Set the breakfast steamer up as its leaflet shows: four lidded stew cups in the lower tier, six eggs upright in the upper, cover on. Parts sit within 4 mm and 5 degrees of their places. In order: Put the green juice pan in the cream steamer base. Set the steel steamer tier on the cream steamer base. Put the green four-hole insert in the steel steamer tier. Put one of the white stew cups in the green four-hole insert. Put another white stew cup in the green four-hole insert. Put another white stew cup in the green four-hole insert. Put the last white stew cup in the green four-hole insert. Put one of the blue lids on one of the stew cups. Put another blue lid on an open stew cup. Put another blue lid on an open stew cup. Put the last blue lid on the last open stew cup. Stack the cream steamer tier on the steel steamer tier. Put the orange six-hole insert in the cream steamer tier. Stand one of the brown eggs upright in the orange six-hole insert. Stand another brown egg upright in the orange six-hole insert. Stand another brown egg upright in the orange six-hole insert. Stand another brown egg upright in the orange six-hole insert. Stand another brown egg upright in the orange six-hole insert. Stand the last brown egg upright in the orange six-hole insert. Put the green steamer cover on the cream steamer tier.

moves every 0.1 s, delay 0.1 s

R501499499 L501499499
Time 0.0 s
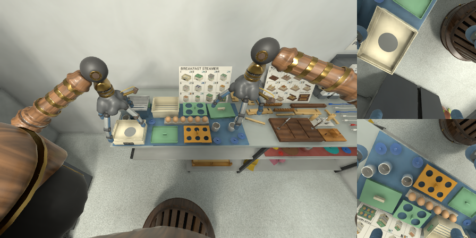C553 R571628362500600500403500523195t500390679i609500679m500609679r391500679e649569294 L429638352500600500597500477195t500610679i610500679m500390679r390500679e349609300

B501501504
B505503514
R499500499 B510505527
B515508540
L498501501 B520511552
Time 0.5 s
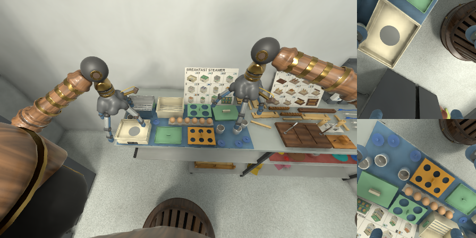C553 R571628362500600500403500523195t500390679i609500679m500609679r391500679e650569292 L429638352500600500597500477195t500610679i610500679m500390679r390500679e350609303

B523513561
R498499499 B525514568
B526515572
B526516574
B526516573
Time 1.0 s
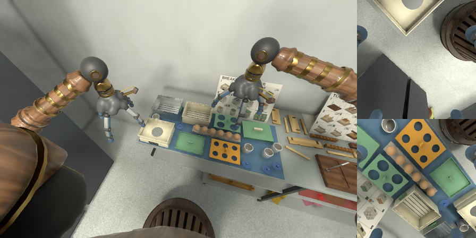C553 R571628361500600500403500523195t500390679i609500679m500609679r391500679e651569288 L429638352500600500597500477195t500610679i610500679m500390679r390500679e351609302

B524514568
B522513561
B519511553
B515508542
B510505528
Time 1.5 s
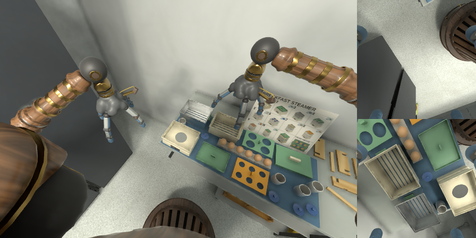C553 R571628361500600499403501523195t500390679i609500679m500609679r391500679e651569290 L429638351500600500597500477195t500610679i610500679m500390679r390500679e351609300

B505503514
hold
hold
hold
hold
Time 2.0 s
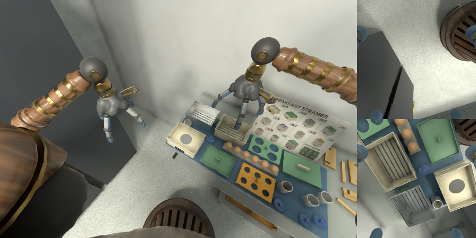C553 R571628362500600500403500523195t500390679i609500679m500609679r391500679e649569294 L429638352500600500597500477195t500610679i610500679m500390679r390500679e349609300

R499500498 L498500500
R497501488500499500500t500506500i494500500m500494500r506500500 L488500499
R495503477500498500500t500512500i489500500m500489500r511500500 L477500497500501500500
R492509467500496500500t500511500i489500500m500489500r511500500 L469501496500505500500
R490517461500495500500t500508500i489500500m500489500r511500500e507511489 L468503496500512501500e491500475
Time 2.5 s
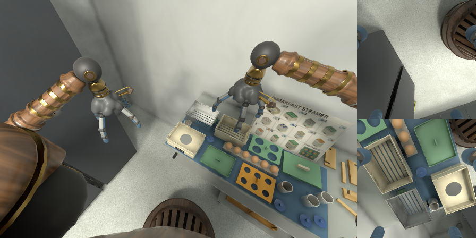C553 R569629355500600500402500521182t500400679i601500679m500601679r399500679e650570292 L422638351500600499597500475195t500610679i610500679m500390679r390500679e347609294

R490529461500493500500t500506500i489500500m500489500r511500500e506517489 L477503498500525502500e495501485
R491541464500492500500t500505500i489500500m500489500r511500500e505524489 L488503499500536503500e499501496
R493549471499491501500t500506500i489500500m500489500r511500500e503529490 L494504500500540504500e500501500
R495552477499491501500t500507500i489500500m500489500r511500500e501530491 L496503499501540504500e499499498
R496554482500491500500t500508500i489500500m500489500r511500500e499530492 L495501498501540504500e498499496
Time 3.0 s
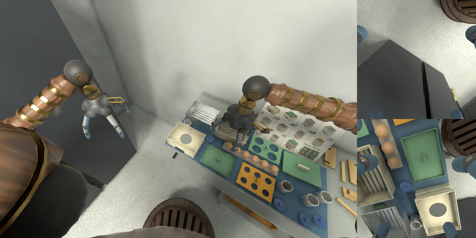C553 R564650337500600500400500506155t500410679i584500679m500584679r416500679e654581286 L412641352496600500567503426195t500610679i610500679m500390679r390500679e344610286

R496555484500491500500t500508500i489500500m500489500r511500500e498529492 L495500497501541504500e499500496
R497555488500491500500t500508500i489500500m500489500r511500500 L495500497501541504500e499501495
R499555491500491500500t500509500i489500500m500489500r511500500 L496501498502540503500e498501491
R499552494501492500500t500509500i488500500m500488500r512500500 L496502499502540502500e496500486
R500548496501493500500t500509500i488500500m500488500r512500500 L496502498502541502500e496500484
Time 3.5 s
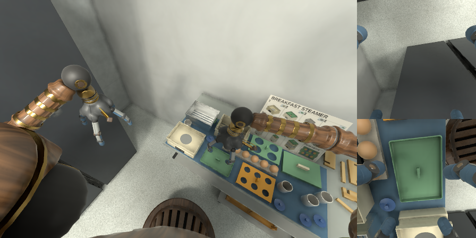C553 R562681331500600499401500489125t500423679i568500679m500568679r432500679e653597282 L409642351493599508495508400195t500610679i610500679m500390679r390500679e342610282

R500541496501495501500t500510500i488500500m500488500r512500500 L495502497503541502500e496501480
R501533498501497501500t500511500i487500500m500487500r513500500 L496502498504540501500e496502477
R501524498501498500500t500512500i487500500m500487500r513500500 L496503498504540500500e497501475
R500517499500498500500t500512500i487500500m500487500r513500500 L496503498504541500500e498501476
R500508499t500513500i487500500m500487500r513500500 L496503498503541500500e497501477
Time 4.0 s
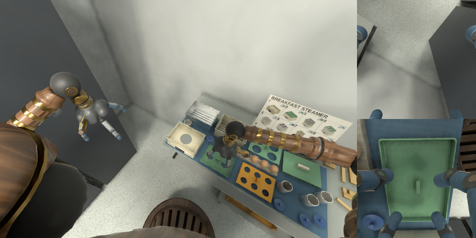C553 R562700330500600500402500481089t500440679i549500679m500549679r451500679e650606280 L407644352501599516426512434195t500610679i610500679m500390679r390500679e340610269

R501502499t500513499i487500499m500487499r513500499 L496504498503540499500e499501480
R501499499t500513499i488500499m500488499r512500499 L496504499503539498500e499501482
Rt500513500i494500500m500494500r506500500 L497504499503539498500e501504487
Rt500512500i495500500m500495500r505500500 L497504499503538498500e509519495
Ri499500500m500499500r501500500 L498505499502537498500e516534503
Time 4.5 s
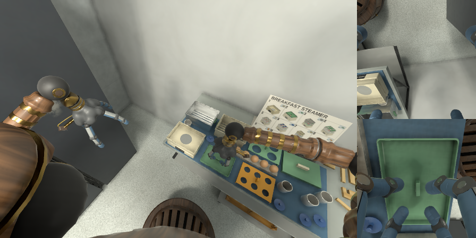C553 R562702330500600500402500480052t500461679i533500679m500533679r467500679e650607281 L405646352516597515401516505195t500610679i610500679m500390679r390500679e339611259

Rt500504498i489500496m500489496r511500496 L499506499501534498500e513527507
Rt500501500i499500500m500499500r501500500 L500506500501530498500e504508508
Rt500503500i497500499m500497499r503500499 L500504500501525498500e499498507
Rt500510496i488500494m500489494r511500494 L500503499501519499500
Rt500500501i503500501m500503501r497500501 L500501498500511500500
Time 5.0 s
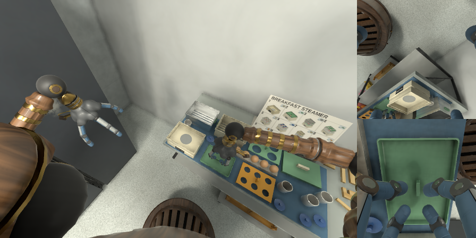C553 R562702330500600500402500480040t500468678i527500678m500528678r472500678e650607280 L404649351527596504421520558195t500610679i610500679m500390679r390500679e344620260

Rt500499501
hold
hold
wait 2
R501499498 L501499498
hold
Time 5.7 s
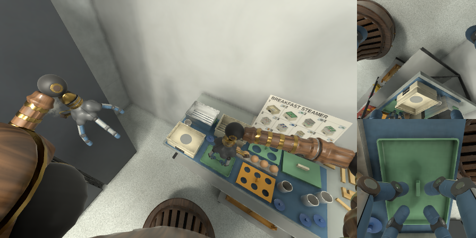C553 R562702330500600500402500480042t500469678i531500679m500531679r469500679e650607280 L404650351527596503425520563195t500610679i610500679m500390679r390500679e343619261

hold
R501507497 L501499498
R501515495
R501517495
R501516497
R500513499
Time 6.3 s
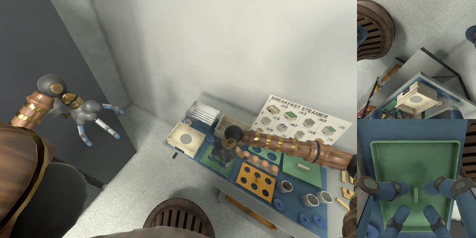C553 R562707329500600500402500480042t500469678i531500679m500531679r469500679e649610279 L404650351527596503425520563195t500610679i610500679m500390679r390500679e343619261

R500508499
R501503499
R501501499
hold
hold
Rt500505500i495500500m500495500r505500500
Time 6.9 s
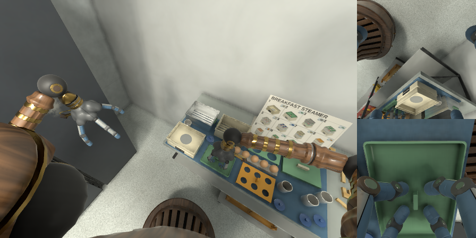C553 R562711329500600500402500480042t500469678i531500679m500531679r469500679e648612279 L404650351527596503425520563195t500610679i610500679m500390679r390500679e343619261

Rt500510500i489500500m500489500r511500500
Rt500511500i488500500m500488500r512500500
Rt500511500i488500500m500488500r512500500
Rt500503499i495500498m500495498r505500498
Rt500506495i490500493m500490493r511500493
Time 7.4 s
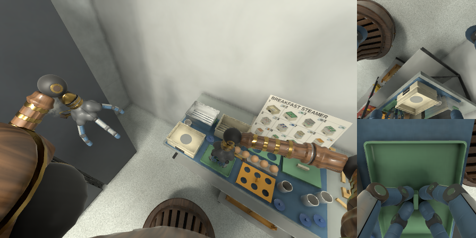C553 R562711329500600500402500480017t500481679i518500679m500518679r481500679e649612279 L404650351527596503425520563195t500610679i610500679m500390679r390500679e343619261

Rt500510493i484500489m500484489r517500489
Rt500508495i488499492m499488492r512501492
Rt500505497i493498496m498493496r507502496
hold
Ri494497497
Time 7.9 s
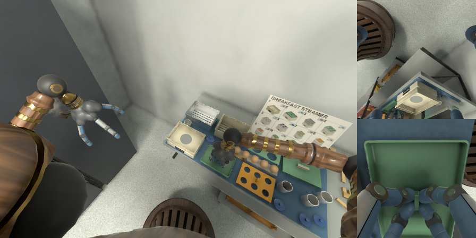C553 R562711329500600500402500480012t500484676i515501676m502515676r485498676e648612279 L404650351527596503425520563195t500610679i610500679m500390679r390500679e343619261

Rm497494496r507503496
hold
R501494499
R501484499i493496497m497493497
R501472499
R500462499i493495496m496493497r507504496
R497455501t500506497i491495495m496492495r508504495
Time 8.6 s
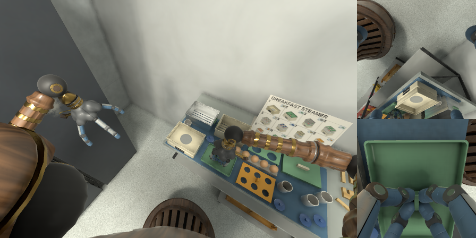C553 R562704329500600500402500480012t500483676i515501676m501515676r485498676e650609279 L404650351527596502425520563195t500610679i610500679m500390679r390500679e343619261

R491453505t500508496i490495494m496490494r510505494
R482461511t500509495i488495493m496488493r512505493
R474477517499500501500
R472491518e479500530
R476497514500500501500i488494493e482501524
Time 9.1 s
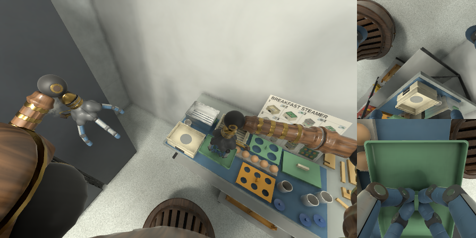C553 R554684334499600500402499481011t500484676i514501676m501514676r485499676e647601288 L404650351527596503425520563195t500610679i610500679m500390679r390500679e343619261

R485498509
R494499502500500501500
R500499499
hold
hold
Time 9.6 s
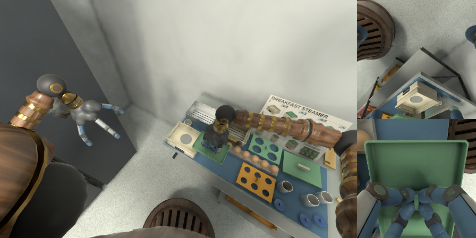C553 R547683338498600499402498481011t500484676i514501676m501514676r485499676e642601295 L404649351527596503425520563195t500610679i610500679m500390679r390500679e343619261

R493500504t500509495i489493493m495489494r512506493
R483500510500500501500
R474499516
R468499521500500501500
R461499525500500502500
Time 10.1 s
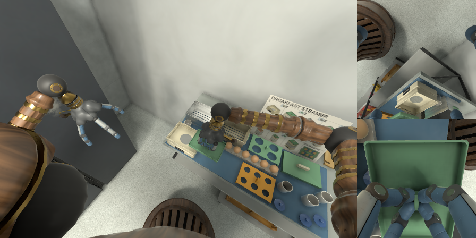C553 R540683343497600499402497481011t500484676i514501676m501514676r485499676e636603301 L404649351527596503425520563195t500610679i610500679m500390679r390500679e343619261

R458499527500500502500i489492493m494489494r512507493e461502531
R460499525e461500529
R465500522500500501500e466501523
R472502518500500502500e471503517
R478504513t501510494i489491493e478503512
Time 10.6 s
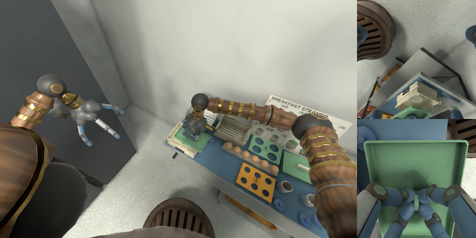C553 R519683357496600497402495481011t500484676i514501676m501515676r485499676e617604316 L405650351527596502425520563195t500610679i610500679m500390679r390500679e344619261

R486506508
R493508504
R498505501
hold
hold
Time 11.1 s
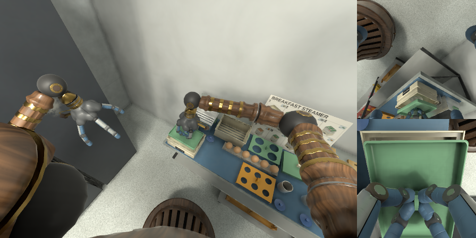C553 R512687362494600497402494481011t500484676i514501676m501515676r485499676e610606319 L405649351527596503425520563195t500610679i610500679m500390679r390500679e344619261

R501504499501500501500
R501508499t501510494i489490493m493489493r512508492
R502509499
R502507499
R506504500
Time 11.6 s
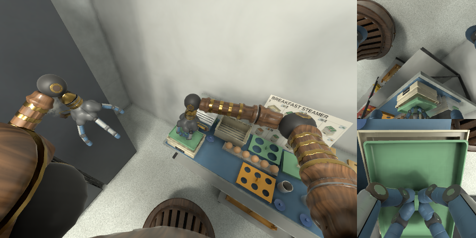C553 R512690362494600498402493480011t500484676i514501676m501514676r485499676e610608318 L405649351527596503425520563195t500610679i610500679m500390679r390500679e344619261

R509501501
R507501500501500499500
R503503500502501496500
R502504500502500495500
R502504500502500495500
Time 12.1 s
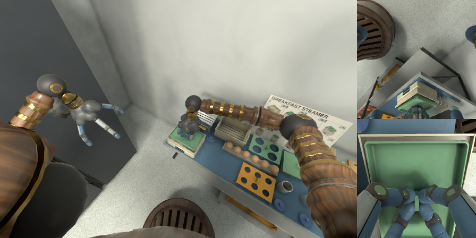C553 R514692363496600499402495481011t500485676i514501676m501515676r485500675e610608318 L405649351527596503425520563195t500610679i610500679m500390679r390500679e344619261

R502504500
R501504500501500497500
R500503499
R499503499t501509494i489488493m492488493r512508492
R499502499
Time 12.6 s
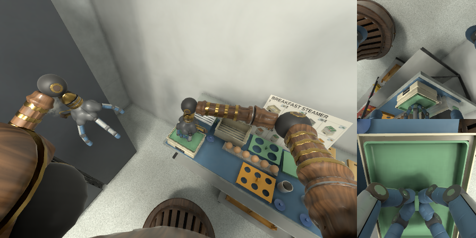C553 R513694362501600500402501481011t500485676i514501676m501515676r485500675e607608320 L405649351527596503425520563195t500610679i610500679m500390679r390500679e344619261

hold
R500499498
hold
hold
hold
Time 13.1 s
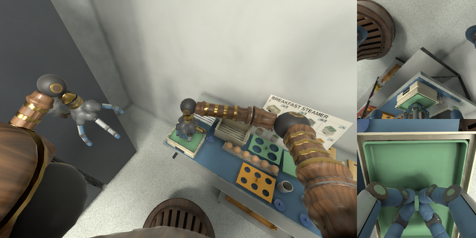C553 R513695362502600501402502481011t500484675i514501676m501515676r485500675e606608320 L405649351527596503425520563195t500610679i610500679m500390679r390500679e344619261

R501504499500500501500
R501508498499501502500
R501509498t501510494r512509493e498503499
R501507499
R500503499
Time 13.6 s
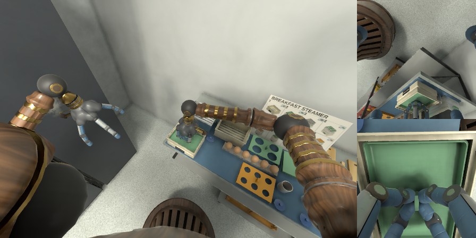C553 R513699362500600499402500482011t500484675i514501676m501515676r485500675e606610319 L405650351527596503425520563195t500610679i610500679m500390679r390500679e344619261

hold
hold
hold
Rt501505497i494496497m496494497r506504497
Rt500501500i499500500m500499500r501500500
R501499499t500499500i501500500m500501500r499500500
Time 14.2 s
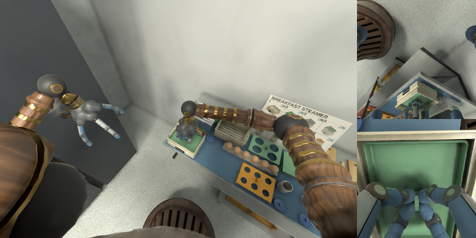C553 R513699362500600500402500482011t500484675i514501676m501515676r485500676e606610319 L405650351527596503425520563195t500610679i610500679m500390679r390500679e344619261

Rt500498500i502499500m500502500r498501500
Rt500498499i502499499m499502499r498501499
Rt500497500i503499500m499503500r497501500
Rt500497500i503499500m499504500r497501500
Rm499502500
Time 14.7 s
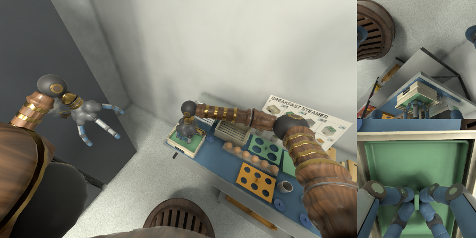C553 R513699362500600500402500482017t500481676i517502676m501518676r482499676e606610319 L405650351527596503425520563195t500610679i610500679m500390679r390500679e344619261

Rt500498501i504499501m500504501r496500501
Rt500496502i505499502m500504502r495500502
Rt500496502i506499502m500505502r495500502
Rt500496502r496500502
R501497499i503500501m499503501
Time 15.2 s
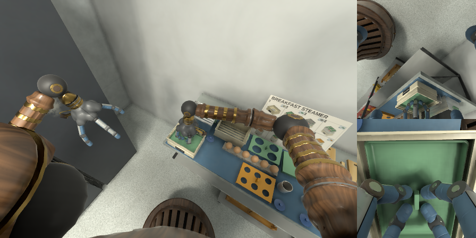C553 R513699362500600500402500482028t500476677i523500677m501524677r476500677e606610319 L405650351527596503425520563195t500610679i610500679m500390679r390500679e344619261

R501494499t500497502
R501490499t500499501
R501486498
R500488499r499500500
R500494499
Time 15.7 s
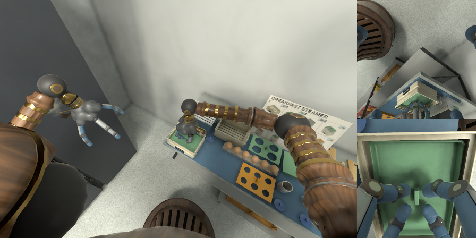C553 R513695362500600500402500482033t500473679i526500678m500526678r474500678e607609320 L405650351527596502425520563195t500610679i610500679m500390679r390500679e344619261

R501498499
hold
hold
R503488502t500495500i506500501m500506501r495500501
R507478508t500489500i512500501m500511501r489500501
R514475519t500484499i516500500m500516500r484500500
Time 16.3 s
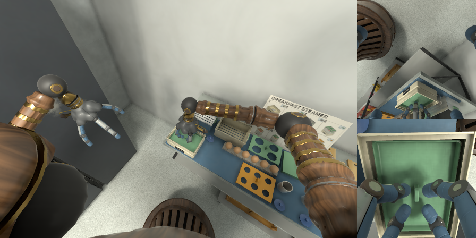C553 R513692362500600500402500482035t500472679i527500679m500527679r473500679e608607320 L405650351527596502425520563195t500610679i610500679m500390679r390500679e344619261

R521479530t500483500i518500500m500518500r482500500e504482505
R528484541500499500500t500483500i518500500m500519500r481500500e503483505
R532490547t500483500i519500500m500519500r481500500e501487504
R533495548t500482500i519500500m500518500r481500500e497491505
R532498548501499500500t500482500i519500500m500518500r482500500e494492506
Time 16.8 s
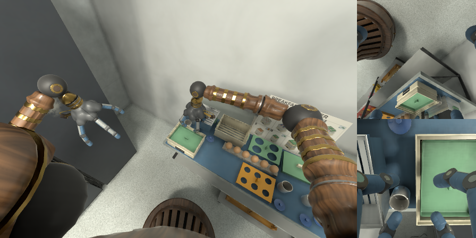C553 R525682381500600499402500481087t500447679i553500679m500553679r447500679e610599322 L405650351527596503425520563195t500610679i610500679m500390679r390500679e344619261

R531499545t500483500i518500500m500518500r482500500e492494506
R529499542t500483500i518500500m500519500r482500500e489495507
R525501536t500483500i518500500m500519500r481500500e488497506
R520504528t500482500i518500500m500519500r481500500e488499505
R513507518t500483500i518500500m500518500r482500500
